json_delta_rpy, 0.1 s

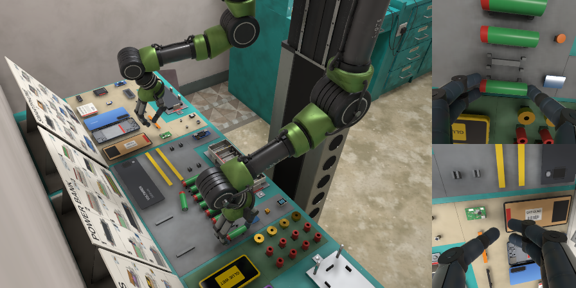R 322 -314 892, 14 -1 -99, 99 1 14, 11, tips 0 -15 145, 12 14 146, -12 14 147. L 314 179 828, 0 0 -100, -100 -1 0, 61, tips 0 39 145, 12 -39 147, -12 -39 146. Base. Camera 695 623 1670, -42 -61 -67, -83 56 2

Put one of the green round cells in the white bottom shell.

{"left": {"position": {"x": -2.9, "y": -2.4, "z": 10.0}, "rotation": {"roll": 0.0, "pitch": -0.5, "yaw": 0.3}, "grip": 0.36, "thumb": {"thumb_x": 0.0, "thumb_y": -0.9, "thumb_z": 0.1}, "index": {"index_x": 0.0, "index_y": 1.3, "index_z": 0.1}, "middle": {"middle_x": 0.0, "middle_y": 1.0, "middle_z": 0.0}}}
